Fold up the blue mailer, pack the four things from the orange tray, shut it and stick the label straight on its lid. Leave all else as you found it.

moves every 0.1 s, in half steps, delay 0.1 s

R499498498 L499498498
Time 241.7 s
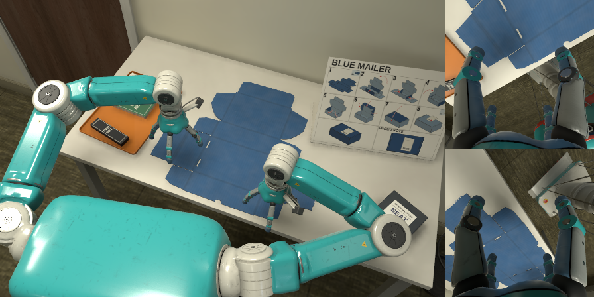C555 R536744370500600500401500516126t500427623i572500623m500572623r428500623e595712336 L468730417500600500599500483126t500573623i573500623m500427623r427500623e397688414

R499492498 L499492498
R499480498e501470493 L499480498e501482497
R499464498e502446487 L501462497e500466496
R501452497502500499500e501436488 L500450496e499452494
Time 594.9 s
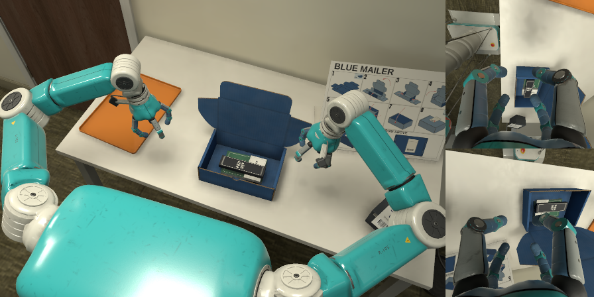C555 R562714398479597508455483588056t500465623i534500623m500535623r466500623e603687334 L459717423521598498451513586055t500534623i535500623m500466623r466500623e384688411

R523478573500494504500 L572472572494508496500
R513486576499488503500 L571480575497506497500
R508496579501482502500 L570492578499504498500
R502502579503480501500 L566502579501502497500
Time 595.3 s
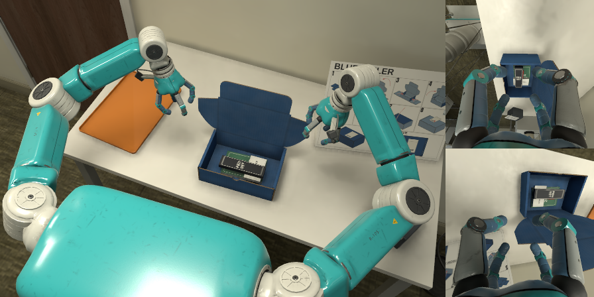C555 R566711417475597504448483584056t500465623i534500623m500535623r466500623e593683347 L476712442523597491456518588055t500534623i535500623m500466623r466500623e404684414

R497506574503480501500 L562506574
R497504546502488499500 L538504547501500497500
L513500516
hold
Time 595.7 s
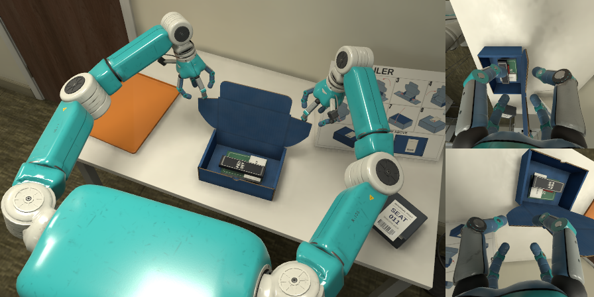C555 R565712428474597503440482578056t500465623i534500623m500535623r466500623e583680356 L485714452524597491457519588055t500534623i535500623m500466623r466500623e418681412

hold
hold
hold
hold
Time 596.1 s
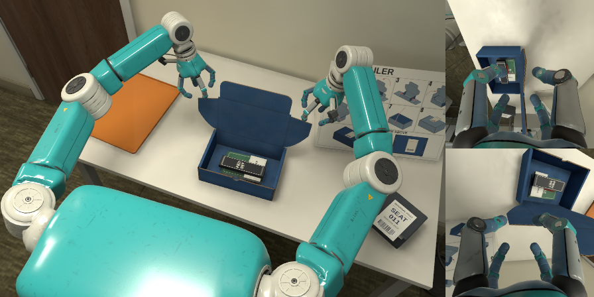C555 R565712428474597503440482578056t500465623i534500623m500535623r466500623e583681356 L485714452524597491457519588055t500534623i535500623m500466623r466500623e418681413

R500496500
hold
hold
hold
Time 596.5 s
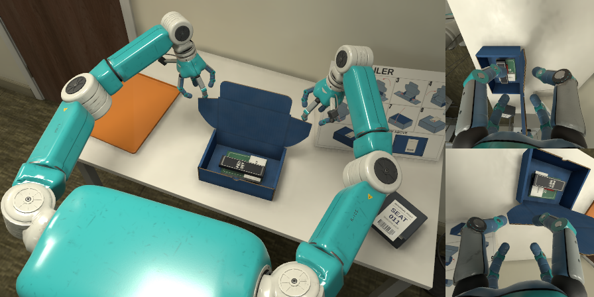C555 R566712428475597503441482578056t500465623i534500623m500535623r466500623e583680357 L485714452524597491457519588055t500534623i535500623m500466623r466500623e418681413

hold
R495522504498494501500t500507500i493500500m500493500r507500500 L507520501498504501500t500492500i492500500m500507500r507500500
R492544512496492501500t500504499i496500499m500496499r504500499 L515542505496508501500t500496499i495500499m500505499r505500499
R491546510496494501500t500513496i480500494m500480494r520500494 L514544503t500485495i479500493m500520493r521500493
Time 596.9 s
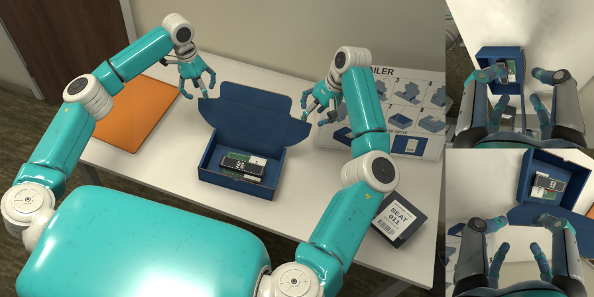C555 R565718430474596500438483576047t500470622i530500623m500530623r470500623e581682358 L487720453523597489460520589046t500529623i529500623m500470623r470500623e421682412

R493532503t500504500i496500500m500495500r504500500 L509532496t500495500i495500500m500504500r505500500
R490526497i498500501r502500501 L505526491i498500501m500502501r502500501
R490526497t500500503i502500503m500502503r498500503 L506526493t500501501i501500502m500499502r499500502
R493526499t500502500i496500499m500495499r504500499 L507526497t500487495i481500492m500519493r519500492
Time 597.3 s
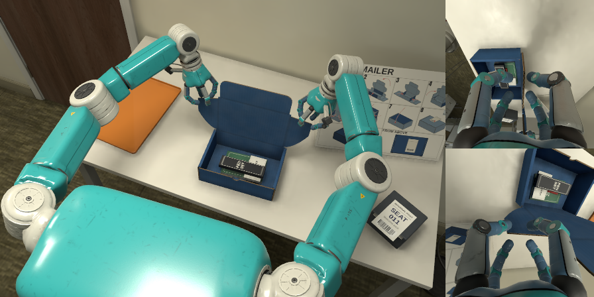C555 R563725430474596500437483576037t500474623i525500623m500525623r475500623e580686359 L488726452523597489460520589034t500524622i523500622m500476622r477500622e422686412

R493524499t500515494i477500490m500477490r523500490 L507524495t500499500i500500501m500501501r500500501
R495514498t500505498i493500498m500493498r507500498 L502514495t500495499i493500498m500506498r507500498
Rt500511496i486500494m500487494r514500494 Lt500507503i510500504m500491504r490500504
Rt500493503i513500505m500512505r488500505
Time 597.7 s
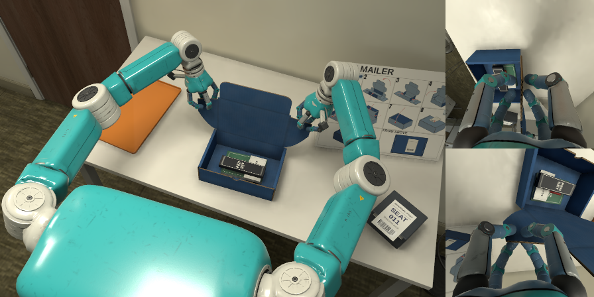C555 R562728430474596500437483576015t500483620i512500618m500512618r488500618e580688358 L489729452523597489460520589023t500519621i517500621m500483621r483500621e422688411

Ri512500505
Rt500497503i510500505m500505505r494500505 Lt500497501i498500501m500502501r502500501
Ri504500502m500500502 Lm500504500
Rt500503501r503500501 Lt500495500m500505500
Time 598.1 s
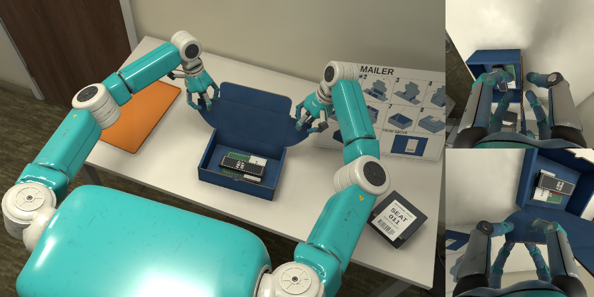C555 R562728430473596500437483576024t500481623i522500623m500518623r481500623e580688358 L489729452523597489460520589026t500520623i520500623m500480623r480500623e422688411

Rt500504500m500495500r505500500 Lt500494500i495500500m500505500r505500500
Rt500504500m500495500r505500500 Lt500494500i495500500m500505500r505500500
Rt500505500r505500500 Lt500495500i495500500m500505500r505500500
Rt500504500m500495500r505500500 Lt500494500i495500500m500505500r505500500
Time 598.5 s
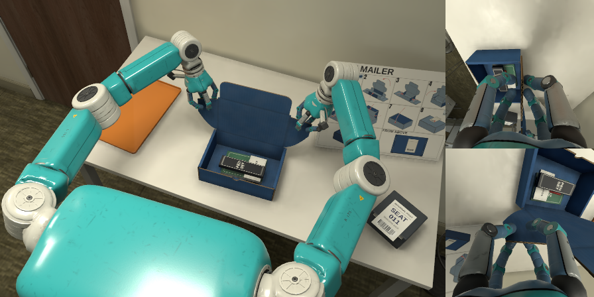C555 R562728430473596500437483576016t500485623i522500623m500514623r486500623e580688358 L489729452523597489460520589016t500514623i515500623m500485623r484500623e422688411

Rt500504500m500495500r505500500 Lt500494500i495500500m500505500r505500500
Rt500504500m500495500r505500500 Lt500494500i495500500m500505500r505500500
Rt500504500m500495500r506500500 Lt500494500i494500500m500506500r505500500
Rt500499500m500495500r506500500 Lt500499500i494500500m500506500r506500500
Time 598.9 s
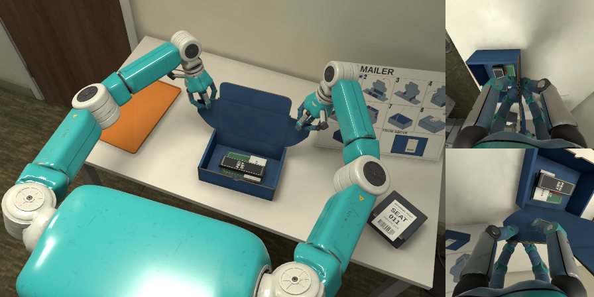C555 R562728430474596500437483576007t500489623i522500623m500509624r491500624e580688358 L489729452523597489460520589005t500509624i511500624m500490624r490500624e422688411

Rt500499500m500494500 Lt500500499i499500499m500501499r504500499
Rt500505497i493500497m500493495r508500495 Lt500493496i491500495m500509495r508500496
Rt500512494i486500494m500486490r514500490 Lt500487492i484500489m500515490r515500490
Rt500515491i481500490m500481485r520500485 Lt500483490i479500486m500520486r519500486
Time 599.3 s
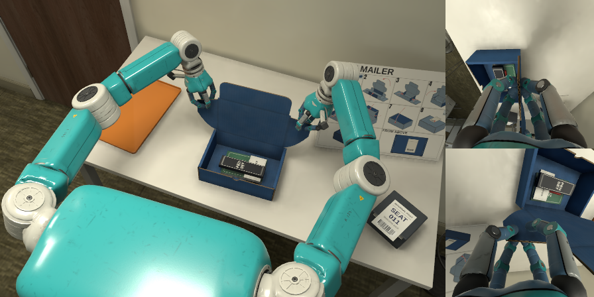C555 R562728430473596500438483576003t500490622i514500620m500507623r494500623e580688358 L489729452523597489460520589002t500507623i509500623m500492623r492500623e422688411

Rt500514492i486500493m500482487r519500487 Lt500485491i480500487m500520487r518500487
Ri492500497m500482488r518500488 L499496498i481500488m500519488r517500488
Rt500512494 Lt500486492r517500489
Ri494500497
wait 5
R497494497
Rm499482488
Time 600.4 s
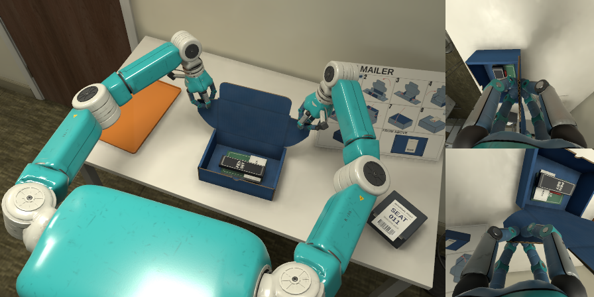C555 R562728430474596500437483576002t500491623i511500619m500506622r494500623e580688358 L489729452523597489460520589002t500507623i508500623m500492623r492500622e422688411

Rm499482488
R499496498m499482488
R499496496500502500500m498482487 L501496497500498500500
R497496493500516500500m498481487 L499496492500486500500
R495496487500530500500m498481487 L499496486500472500500
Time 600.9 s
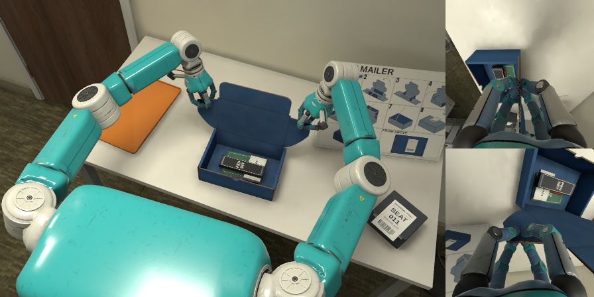C555 R562728429474596502444483581002t500491623i511500619m500506622r494500623e581689357 L489729451524597491454520586002t500507623i508500623m500492623r492500622e421689412

R493496483502536499500t499512493m498481487e533508474 L497496482502464499500e466510507
R493496483502538499500t499512493m498481487 L497496482502464499500e467508504
R491496484500538500500t499511493m500483488 L499496481502464499500e474506504
R491496484500538500500 L500498483500462500500
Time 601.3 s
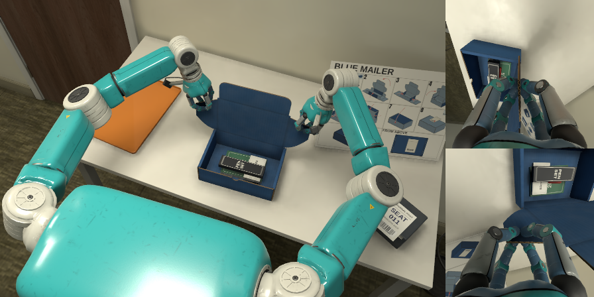C555 R561728427476597509465483592002t500491622i511500619m500506622r494500623e588691352 L488729449525597498435519573001t500507623i508500623m500492623r492500622e414690413

R490496485502540499500 L501498482500462500500
R488494486502540499500 L503496480502464499500
R490496485502540499500 L504496479501464497500
R488496486502538499500 L505498481501464497500
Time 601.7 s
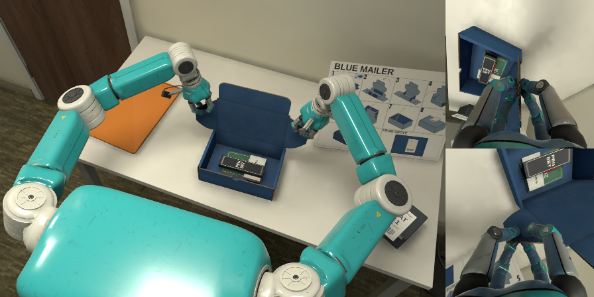C555 R559728424480597516492482598002t500491622i511500619m500506622r494500623e592693348 L488729446525597506417518553001t500507623i508500623m500492623r492500622e411692413

R487496488504540499500 L506498483502464499500
R485496489504540500500 L505498481502464499500
R485496489503540501500 L507498480503462497500
R485496489503538501500 L508498482503462497500t500486491i482501489r517501489
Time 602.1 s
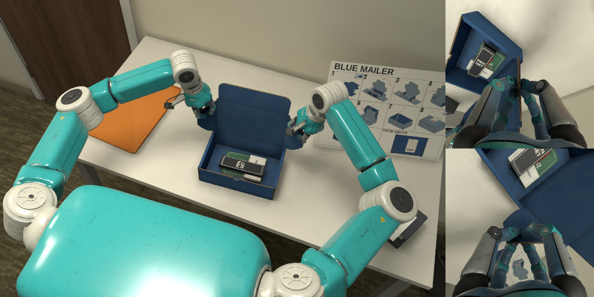C555 R557728421487596523524480595002t500491622i511500619m500506622r494500623e594694345 L489729442523596515405519525001t500507623i508500623m500492623r492500622e410693413

R485496489504538499500t499511494m499482488 L508498482502464499500
R483496490504540499500 L510500481502464499500
R484498491504540500500t499510494m499482488 L510500481503464497500
R484498491504538500500t499511494m499482488 L510500483503464497500i482501489r517501489
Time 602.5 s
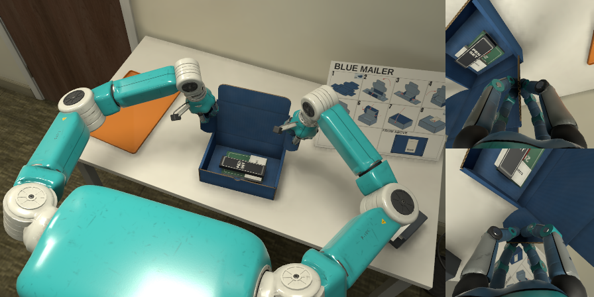C555 R554728420493596528547478586002t500491622i511500619m500506622r494500623e594696344 L490729440520596522402520502001t500507623i508500623m500492623r492500622e411694413

R483496494504538500500t499511494m499482488 L510500483503464497500i482501489m501518488r517501489
R483496494504540500500t499510494m499482487 L511498485503464497500i482501489m501518488r517501489
R483498494505540502500t499510494m499481487 L511500485503464497500i482501489m501518488r517501489
R483498494505538502500t499510494m500483488e492500507 L514500486503464497500i482501489m501518488r517501489
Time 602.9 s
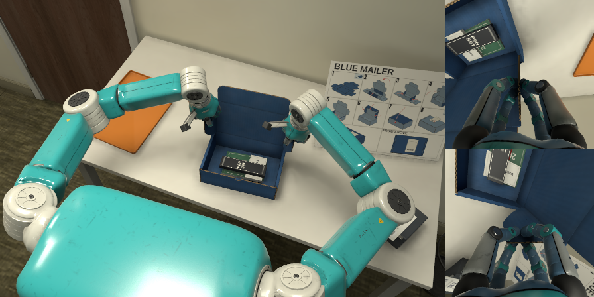C555 R551728418501595531569477568002t500491622i511500619m500506622r494500623e593697346 L492730437515595528405522477001t500507623i508500623m500492623r492500622e415695412

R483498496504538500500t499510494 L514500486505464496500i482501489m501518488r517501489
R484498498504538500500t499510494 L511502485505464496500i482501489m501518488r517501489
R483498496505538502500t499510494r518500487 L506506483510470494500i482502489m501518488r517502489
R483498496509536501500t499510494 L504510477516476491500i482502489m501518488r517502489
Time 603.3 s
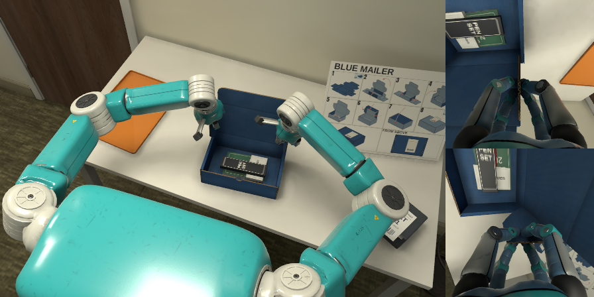C555 R548729418510594533587476542002t500491622i512500619m500506622r494500623e590698348 L495731434510592538416528454001t500507623i508500623m500492623r492500622e419696411

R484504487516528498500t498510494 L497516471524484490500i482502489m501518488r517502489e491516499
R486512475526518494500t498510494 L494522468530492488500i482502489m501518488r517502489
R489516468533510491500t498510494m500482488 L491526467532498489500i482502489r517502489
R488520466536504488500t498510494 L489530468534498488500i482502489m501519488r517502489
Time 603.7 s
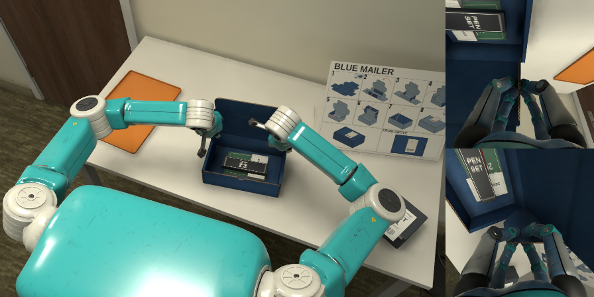C555 R545732413519585550590465525001t500491622i512500619m500506622r494500622e592702345 L494734428515580557422545457001t500507623i508500622m500492623r493500622e416700411

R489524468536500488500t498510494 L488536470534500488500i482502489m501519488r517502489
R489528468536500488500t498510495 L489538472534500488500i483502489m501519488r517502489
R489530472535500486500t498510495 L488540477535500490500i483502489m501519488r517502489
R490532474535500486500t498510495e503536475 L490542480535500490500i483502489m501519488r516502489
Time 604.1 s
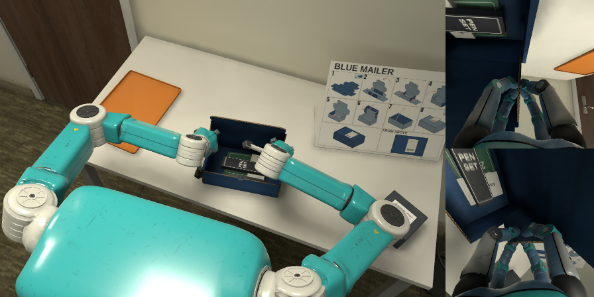C555 R543738407526566570587452514001t500491622i511500619m500506622r494500622e594710339 L492740423521561576426561472001t500507623i508500622m500492623r493500622e414706409

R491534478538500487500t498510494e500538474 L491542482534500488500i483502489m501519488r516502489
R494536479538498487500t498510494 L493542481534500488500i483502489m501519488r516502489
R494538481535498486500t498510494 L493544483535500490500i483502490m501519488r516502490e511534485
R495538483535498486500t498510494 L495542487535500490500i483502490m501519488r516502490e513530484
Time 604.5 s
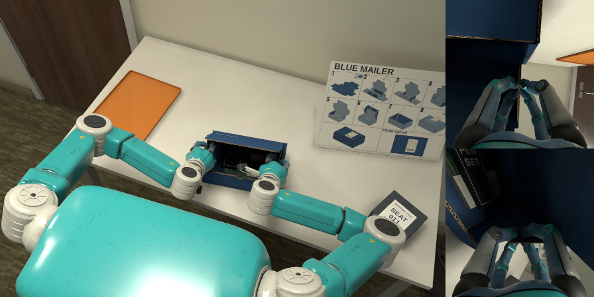C555 R542745404530546584583444502001t500491622i511500619m500506622r493500622e594719332 L491747420525541588431571487001t500507623i508500622m500492623r493500622e415714407

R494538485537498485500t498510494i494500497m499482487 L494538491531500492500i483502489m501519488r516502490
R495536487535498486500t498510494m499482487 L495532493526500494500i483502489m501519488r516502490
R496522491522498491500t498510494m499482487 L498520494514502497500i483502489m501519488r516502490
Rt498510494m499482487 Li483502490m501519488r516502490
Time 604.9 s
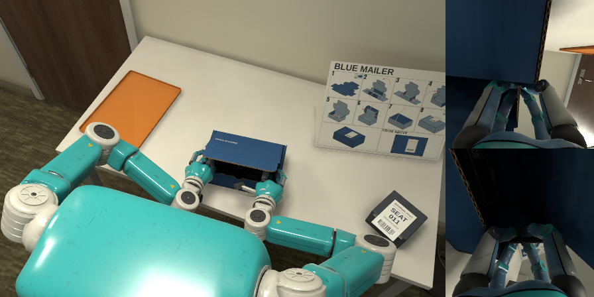C555 R541751401532523592578439488001t500491622i511500619m500506622r494500622e592727327 L491752418527522594435576501002t500507623i508500622m500492623r493500622e417718404

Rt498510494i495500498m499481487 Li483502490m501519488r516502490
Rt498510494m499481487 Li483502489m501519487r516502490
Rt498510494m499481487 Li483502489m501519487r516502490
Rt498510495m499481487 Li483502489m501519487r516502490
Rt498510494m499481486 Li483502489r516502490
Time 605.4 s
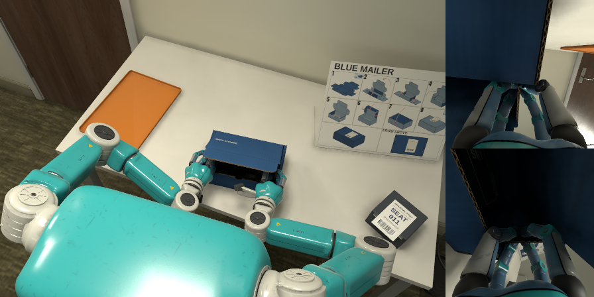C555 R541751401531524592578439489002t500491623i511500619m500506622r494500622e592727327 L491752418527522594435576501002t500507623i508500623m500492623r493500622e417718404

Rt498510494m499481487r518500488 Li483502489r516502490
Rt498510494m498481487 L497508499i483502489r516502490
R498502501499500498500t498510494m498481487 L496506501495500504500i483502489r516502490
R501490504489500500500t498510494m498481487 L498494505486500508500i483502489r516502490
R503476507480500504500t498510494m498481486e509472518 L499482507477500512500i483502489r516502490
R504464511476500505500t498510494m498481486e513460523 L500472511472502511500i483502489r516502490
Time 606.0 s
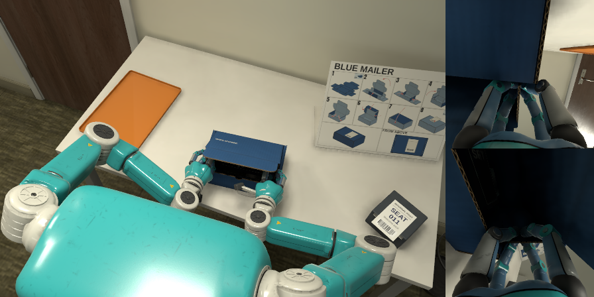C555 R542751402531530590579439493001t500491622i511500619m500506622r494500623e593724329 L490751419526529592432573496002t500507623i508500623m500492622r493500622e416716405

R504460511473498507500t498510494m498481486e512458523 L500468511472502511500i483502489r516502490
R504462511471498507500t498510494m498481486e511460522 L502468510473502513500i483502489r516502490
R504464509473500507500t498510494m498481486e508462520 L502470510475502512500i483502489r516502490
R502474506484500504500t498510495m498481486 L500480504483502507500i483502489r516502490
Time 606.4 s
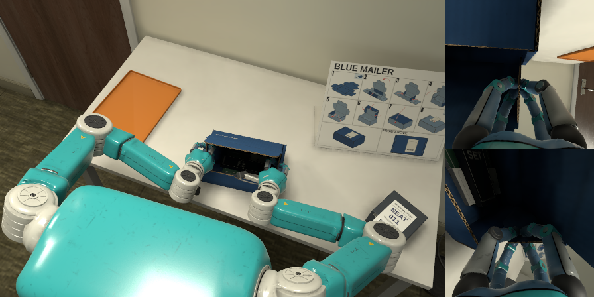C555 R543744404528551581582443508001t500491622i511500619m500506622r493500623e595716333 L491744422524551583426564482001t500507623i508500623m500492622r493500622e414709408

Rt498509495m497480486 Li483502489m501519488r516502490
Rt498509495m497480486 Li483502489m501519488r516502490
Rt498510495m497480486 Li483502489r516502490
Rt498510495i495500498m497480486 Li483502489r516502490
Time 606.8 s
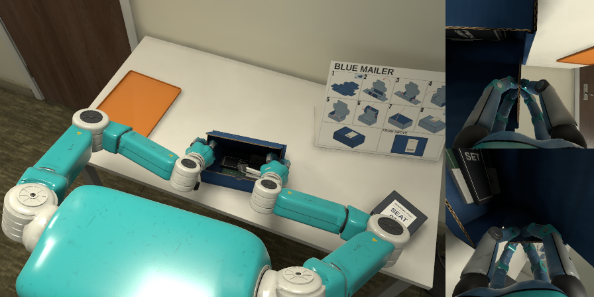C555 R543743404527553580582443509003t500491623i511500619m500507623r493500623e596715334 L491744421524553581425563481003t500508624i508500623m500491623r492500622e413709409

Rt498510495m497480486 Li483502489r516502490
Rt499505497i498500499m498489494r510500495 Lt500492496i491501495m500510495r508501496
Rt500500499i499500500m500499500r501500500 Lt500499500i499500500m500501500r501500500
Rt500498500i501500500m500501500r499500500 Lt500502500i501500500m500499500r498500500
Rt500497500i503500500m500503499r498500499 Lt500503500i503500500m500497500r497500500
Rt500497500i505500500m500503499r497500499 Lt500504499i504500499m500496499r496500499
Rt500492499i511500501m500511499r489500499 Lt500508500i508500500m500492500r492500500
Rt500484500i521500503m500522500r478500499 Lt500518499i517500500m500482499r482500500
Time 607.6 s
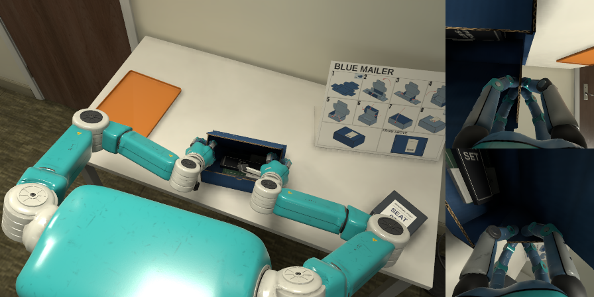C555 R543742404527553580582443509011t500486623i516500620m500511622r488500623e596715334 L491744421524553581425563480012t500513623i512500623m500487622r488500622e413709409

Rt500477501i528500504m500530500r467500498 Lt500527498i523500500m500476500r476500501
Rt500473501i531500503m500530501r462500497 Lt500527499i527500500m500473500r472500501
Rt500472500i532500501m500528501r470500500 Lt500521500i524500500m500477501r477500501
R499498498t500472500i531500500m500527501r475500501 Li516500500r485500500
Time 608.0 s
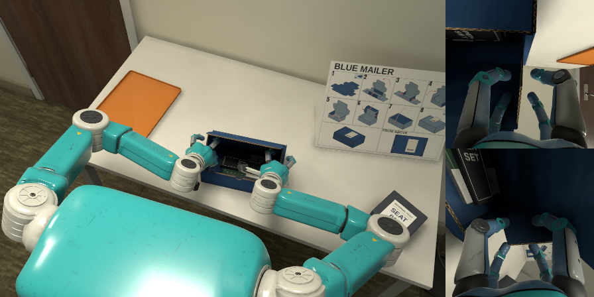C555 R543742404527553580582443509072t500457624i548500624m500543623r452500622e596715334 L491744421524553581425563480068t500542622i538500623m500461623r461500623e413709409

Rt500479500i524500499m500524500r481500502
Rt500485499i515500498
Ri506500499r494500500
Ri503500499r499500500
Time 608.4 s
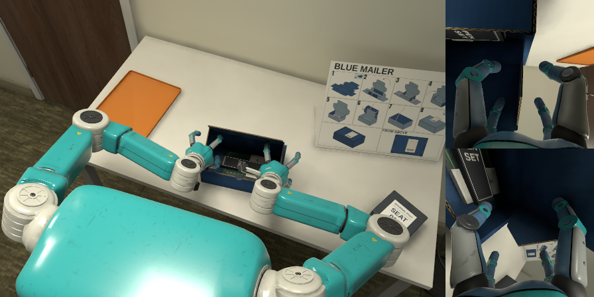C555 R543743404527553580582443509116t500435624i570500623m500565624r433500623e595715334 L491744421524553581425563480080t500547623i546500623m500454623r454500623e413709409

hold
hold
hold
R499494498498500501500 L499496498
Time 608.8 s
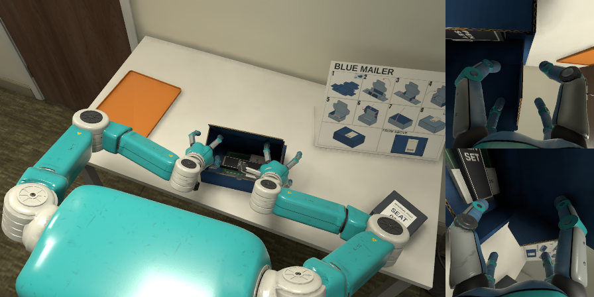C555 R543743404527553580582443510120t500433623i572500623m500567623r433500623e595715334 L491744421524553581425563480080t500547623i546500623m500453623r454500623e413709409

R500490496496498500500 L499492496499502503500
R500488494495496498500 L498488494498504505500
R500488494495496498500i499500500 L495486493498504505500
R497480486490496502500i498500500 L492480486490504506500
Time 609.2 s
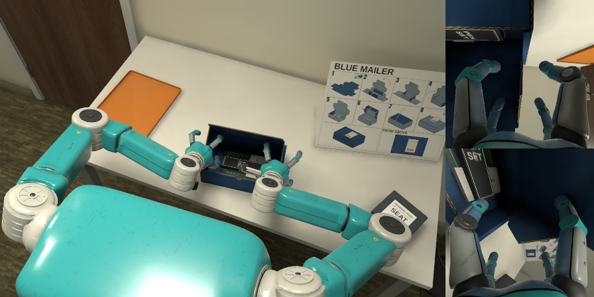C555 R543741403526555579581443513120t500433623i572500623m500567623r433500623e596713334 L490743421524555580423561481080t500547623i546500623m500453623r454500623e413707409

R491468471480496504500i496500500 L490468474480504508500
R499462460474496506500i496500500 L477462468477504512500
R520464453476498505500i497500500e529458482 L455464475478504511500e468474511
R548470453484498504500e548452448 L434468490486504508500e440474511
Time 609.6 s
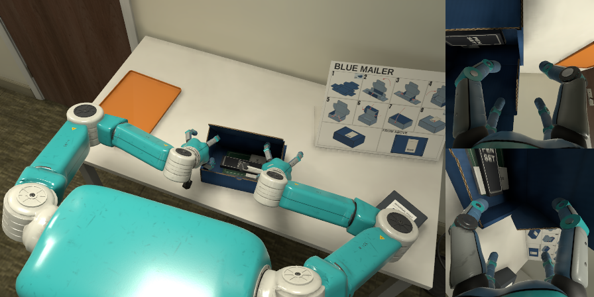C555 R544735396522568570582449524120t500433623i567500623m500567623r433500623e600706333 L485736415522569569418552475080t500547623i546500623m500453623r454500623e409703411

R575478455493496505500 L414474506494504507500e411476508
R574494470500490511500 L424476513500510511500e415470504
R551508493504484522500 L458472515502522516500
R527518513505478528500 L491470514503528523500
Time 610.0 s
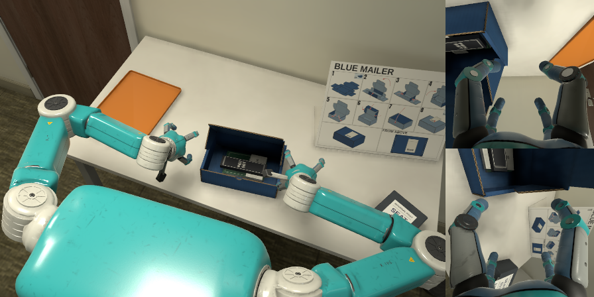C555 R558734390507571570585459533120t500433623i567500623m500567623r433500623e611697312 L470730418523572566411543484080t500547623i546500623m500453623r454500623e393696412

R515522522506476530500 L506470515503530525500
R510522524507476529500 L512472513503530525500
R505522524507476529500 L512470513503530525500
R504522522506474530500 L513470512503530525500
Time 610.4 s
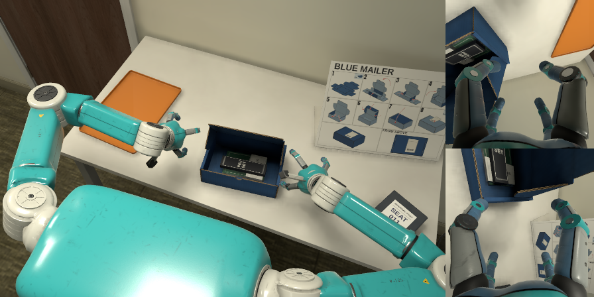C555 R558740396479567572585477547120t500433623i567500623m500567623r433500623e614694301 L473724421524575562403525506080t500547623i546500623m500453623r454500623e393687413

R504524522506474530500 L513472512503530525500
R506520521507478527500 L511474511504528522500
R503516518507482523500 L507478508503522518500
R502512516505486517500 L505482507501518514500
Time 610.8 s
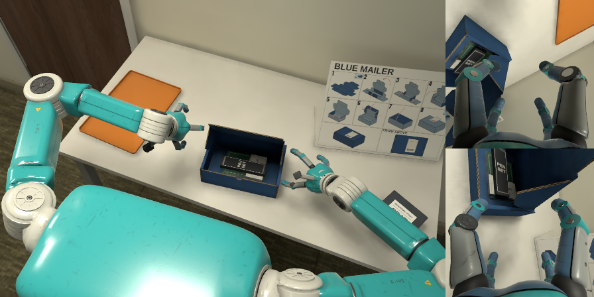C555 R559744400456558569580490559120t500433623i567500623m500567623r433500623e614692300 L475720423523577559404510525080t500547623i546500623m500453623r454500623e394680413

R504512516502486516500e498512512 L507482506501518514500
R504516516504484520500e493552503 L507480508502520516500
R502520516504482522500 L509478507503522518500
R500520517505480524500 L510474509503524518500
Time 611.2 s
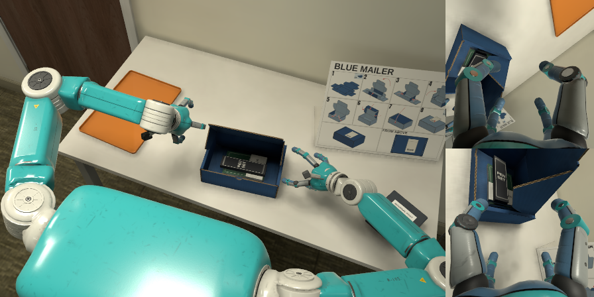C555 R560748404441548564573500568120t500433623i567500623m500567623r433500623e612702302 L477716425522579557408497540080t500547623i546500623m500453623r454500623e395676413

R502522521505476528500 L511472511504528520500
R503524523506476530500 L511472511503530525500
R503524523508476531500 L513472510503530525500
R503524523507476529500 L513470510503530525500
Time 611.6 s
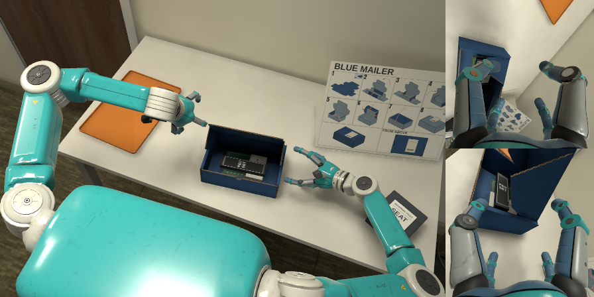C555 R560753409421529553559512580120t500433623i567500623m500567623r433500623e604721308 L479710427521582553421481559080t500547623i546500623m500453623r454500623e397670413

R503524523506476530500 L513470510503530525500
R501516519505482524500 L517472510503530525500
R499508509 L521472509503530523500
L537476500502528521500
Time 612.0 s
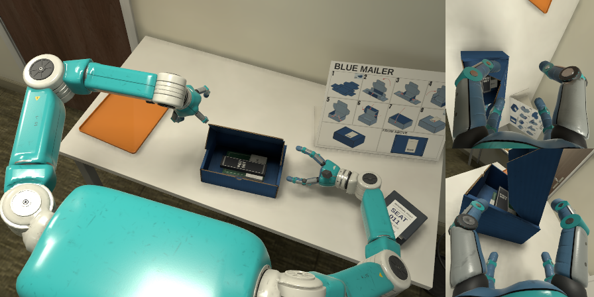C555 R560756413412517545548517586120t500433623i567500623m500567623r433500623e596728319 L484705430518585550441468574080t500547623i546500623m500453623r454500623e402664412

L562484488501522519500
L586494478499514513500
L598504469496506506500
L602508465494502502500e606498475
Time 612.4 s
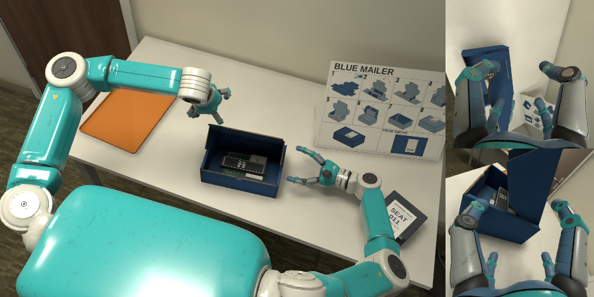C555 R560756413413517546548517586120t500433623i567500623m500567623r433500623e596728318 L502705425515587547451465580080t500547623i546500623m500453623r454500623e420663410

L604508463496500501500
L604508463496500501500
L604512463494500500500
L579508471496500500500
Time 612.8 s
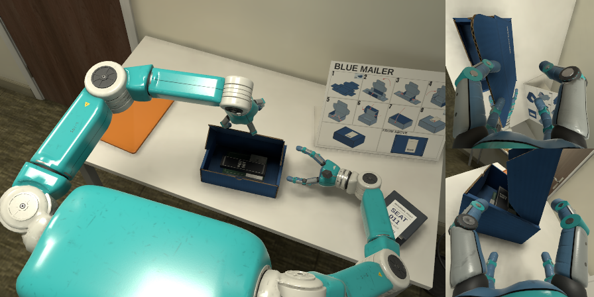C555 R560756413413517546548517586120t500433623i567500623m500567623r433500623e596728318 L522707419513589544451468581080t500547623i546500623m500454623r454500623e443664401

L537502485
hold
hold
hold
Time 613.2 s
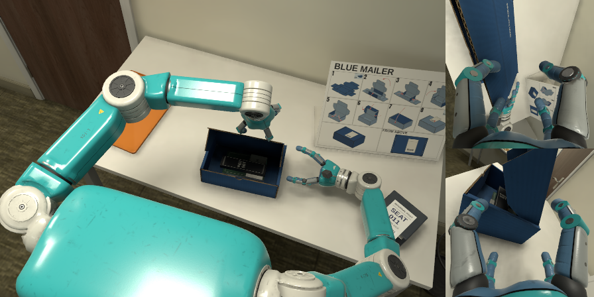C555 R560756413413517546548517586120t500433623i567500623m500567623r433500623e596728318 L527708417513589543451468581080t500547623i546500623m500453623r454500623e448664398

hold
Rt500494500i505500500m500505500r506500500
Rt500489498i514500495m500507499r519500503
Ri519500492m500507499r520500503
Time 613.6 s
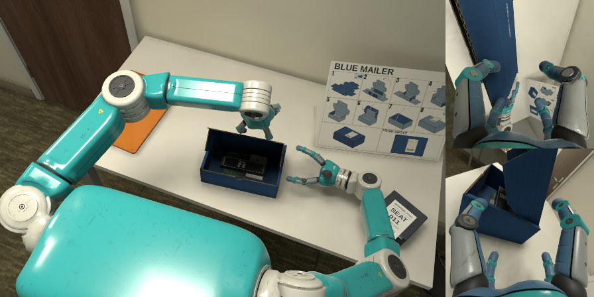C555 R560756413413517546548517586126t500428623i572500623m500571623r439500624e596728318 L527708417514589543451468581080t500547623i546500623m500453623r454500623e448664398

Ri518500490m500507497r520500501
Ri517500489m500505498r520500500
Ri514500489r519500498
Rr519500497
